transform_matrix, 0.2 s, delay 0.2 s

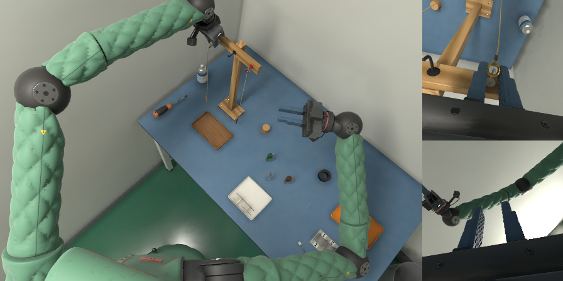R 555 -481 510, 23 97 5, -97 23 0, 26. L 884 -286 478, 17 -21 -96, 77 64 0, 17. Camera 136 -217 1338, 38 -4 -92, -7 -100 1
right matrix: 0.008 -0.973 0.232 0.555 0.051 0.232 0.971 -0.481 -0.999 0.005 0.052 0.510; gripper: 0.026
left matrix: -0.613 0.772 0.168 0.884 0.743 0.635 -0.211 -0.286 -0.269 -0.004 -0.963 0.478; gripper: 0.017

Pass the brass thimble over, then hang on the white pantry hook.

right matrix: 0.007 -0.972 0.233 0.556 0.052 0.233 0.971 -0.482 -0.999 0.005 0.052 0.510
left matrix: -0.571 0.772 0.279 0.886 0.691 0.636 -0.344 -0.290 -0.442 -0.004 -0.897 0.475; gripper: 0.000
